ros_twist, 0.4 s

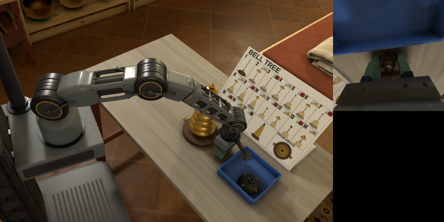R 606 -236 763, 0 1 -100, -95 -32 0, 39. Base. Camera 54 -736 1734, 33 58 -74, 91 -41 8

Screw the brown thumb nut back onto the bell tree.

twist: {linear: {x: 0.000, y: 0.000, z: 0.000}, angular: {x: 0.00, y: 0.00, z: 0.00}}
gripper: {position: 0.019}
cmd_vel: {linear: {x: 0.000, y: 0.000}, angular: {z: 0.000}}
